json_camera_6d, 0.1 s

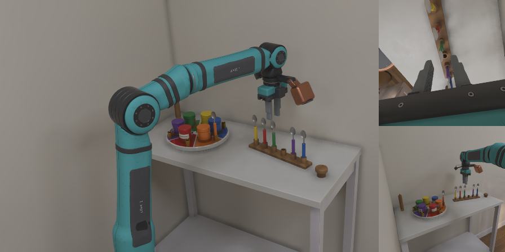R 308 -42 1589, 11 90 42, 76 -35 55, 32. Base. Camera 1690, -11 -90 -42
{"arm": {"position": [0.308, -0.042, 1.589], "rotation": [-0.646, -0.258, 0.718, 0.755, -0.349, 0.554], "gripper": 0.032}, "base": [0.000, 0.000, 0.000]}

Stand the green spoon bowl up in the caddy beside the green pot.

{"arm": {"position": [0.308, -0.042, 1.589], "rotation": [-0.646, -0.258, 0.718, 0.756, -0.348, 0.555], "gripper": 0.032}, "base": [0.000, 0.000, 0.000]}
